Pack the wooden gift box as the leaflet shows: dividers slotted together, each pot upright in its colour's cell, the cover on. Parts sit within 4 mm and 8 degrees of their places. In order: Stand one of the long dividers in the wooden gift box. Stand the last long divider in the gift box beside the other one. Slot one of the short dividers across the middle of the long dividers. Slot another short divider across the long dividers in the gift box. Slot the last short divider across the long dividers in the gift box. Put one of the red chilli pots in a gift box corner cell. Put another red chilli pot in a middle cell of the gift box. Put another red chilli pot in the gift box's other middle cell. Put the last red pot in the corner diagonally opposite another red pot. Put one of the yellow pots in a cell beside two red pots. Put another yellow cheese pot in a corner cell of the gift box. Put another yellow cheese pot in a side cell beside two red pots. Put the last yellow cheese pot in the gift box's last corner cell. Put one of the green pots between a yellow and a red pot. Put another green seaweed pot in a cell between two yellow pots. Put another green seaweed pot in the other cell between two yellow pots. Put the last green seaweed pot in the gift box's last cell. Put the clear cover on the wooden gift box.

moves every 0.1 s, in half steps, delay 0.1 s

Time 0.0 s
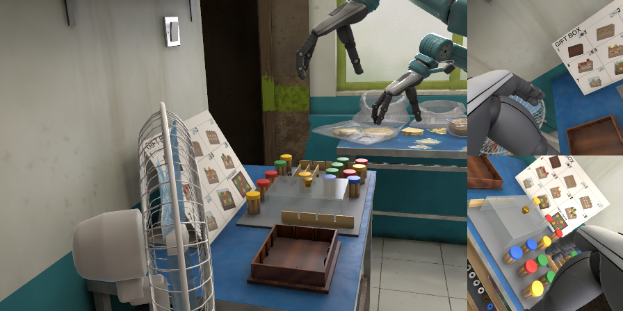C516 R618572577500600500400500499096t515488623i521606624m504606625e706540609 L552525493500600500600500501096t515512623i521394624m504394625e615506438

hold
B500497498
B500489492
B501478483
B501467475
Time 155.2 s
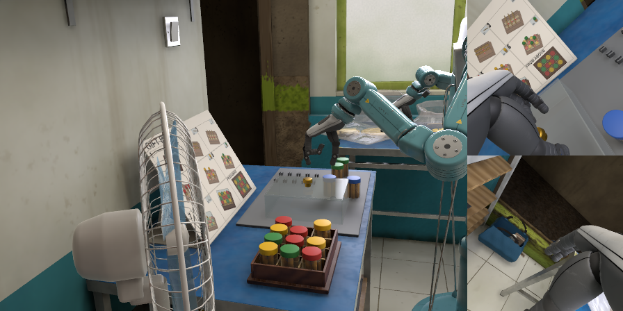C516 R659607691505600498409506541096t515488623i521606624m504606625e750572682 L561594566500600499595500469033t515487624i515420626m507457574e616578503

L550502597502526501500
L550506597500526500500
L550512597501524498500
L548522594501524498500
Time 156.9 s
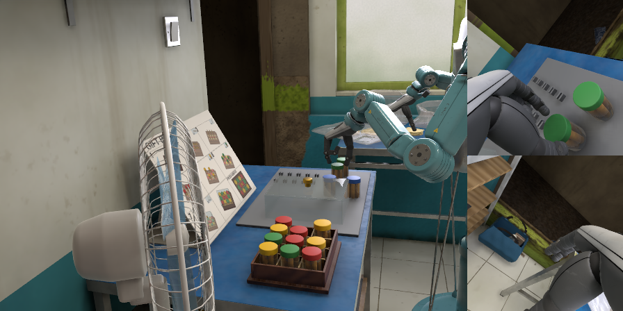C516 R659607691505600497409506541096t515488623i521606624m504606625e750572682 L580609603500600500580500440026t515483624i515425626m507457574e618587522

L500506500t500496500i500507499
Lt500499500i500504499
L500498500t501496499i501507498
L500482500t501491498i501510498m500500497
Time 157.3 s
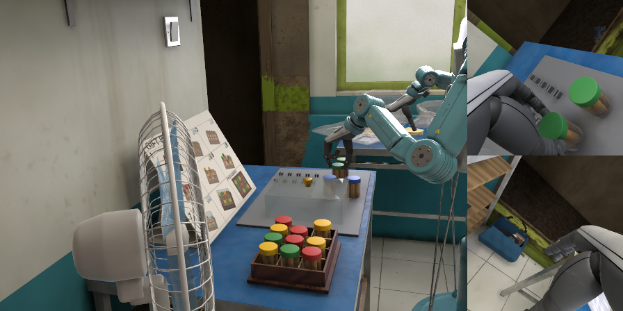C516 R659607691505600497409506541096t515488623i521606624m504606625e750572682 L580612603500600500580500440022t515481625i515430626m507457574e619587522

L499460498t501488498i501511498
L494436486500496500500m500500497e474482503
L489424467501490498500m500500497
L481428440500484500500i502511497m500500497
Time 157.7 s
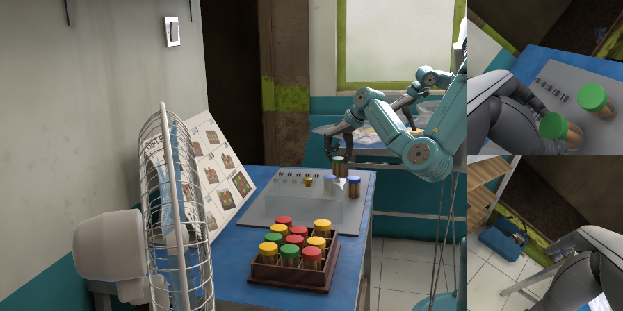C516 R659607691505600497409506541096t515488623i521606624m504606625e750572682 L579602601500600500581500442021t515480624i515431626m507457571e615584522

L473444417500478500500m500500497
L469462403498474499500
L467478396498472499500m500500497
L468488394500472500500
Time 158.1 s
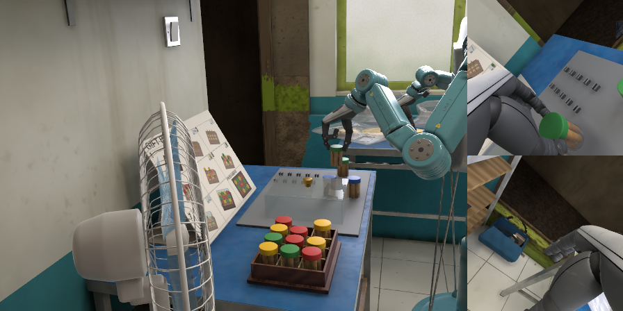C516 R659607691505600497409506541096t515488623i521606624m504606625e750572682 L574592586500600500589500453021t515480624i515432625m507457568e614581514

L466494393500472500500
L466498393498472499500m500499498
L466500393498472499500
L466500393498472499500
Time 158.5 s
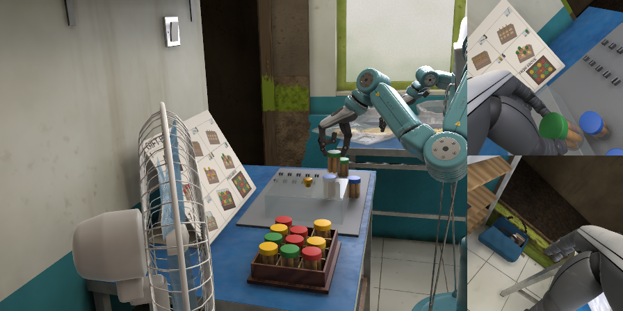C516 R659607691505600497409506541096t515488623i521606624m504606625e750572681 L567590560500600500597500475021t515480624i515432625m507456565e621576495

L466500393500472500500m500499498
L466500393500472500500
L466500393498472499500
L466500393498472501500
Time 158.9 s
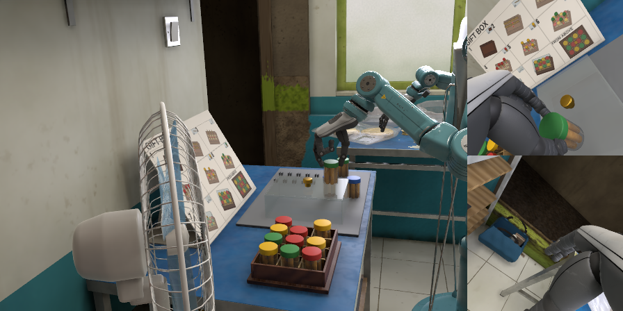C516 R659607691505600497409506541096t515488623i521606624m504606625e750572681 L560590537500600501600500495022t515480624i515432625m507455562e629572485

L466500393498472501500
L468500394499472502500
L468500394500472500500
L466502393498472499500
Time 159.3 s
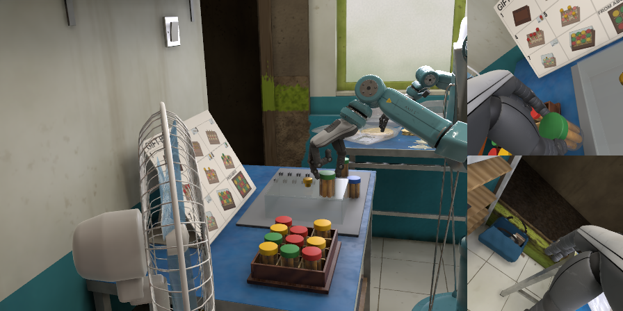C516 R659607691505600497409506541096t515488623i521606624m504606625e750572681 L553590514500600501599500516022t515480624i515432625m507455562e634570480

L466500393498472499500
L467502396498472501500
L469504403498474501500
L477512426498480501500
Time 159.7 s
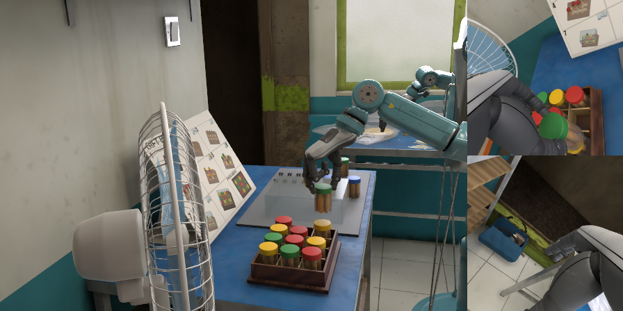C516 R659607691505600497409506541096t515488623i521606624m504606625e750572681 L546591492500600500594500535022t515480624i515432625m507455562e634568479

L485516454499488502500
L494514479500494500500
L498506493
hold
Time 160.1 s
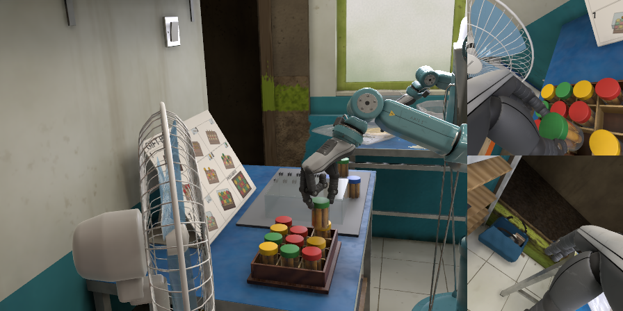C516 R659607691505600497409506541096t515488623i521606624m504606625e750572682 L544593483500600501590500543022t515480624i515432625m507455562e634568479

hold
L498518499
L496538499498500499500
L498548499
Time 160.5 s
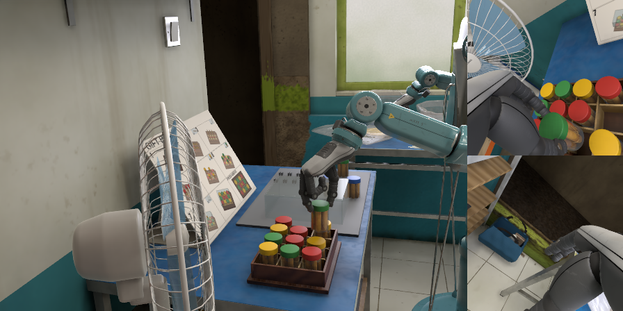C516 R659607691505600497409506541096t515488623i521606624m504606625e750572682 L543597483500600500590500543022t515480624i515432625m507455562e634569480

L500548500e511510504
L500550500
L500546500
L500538500
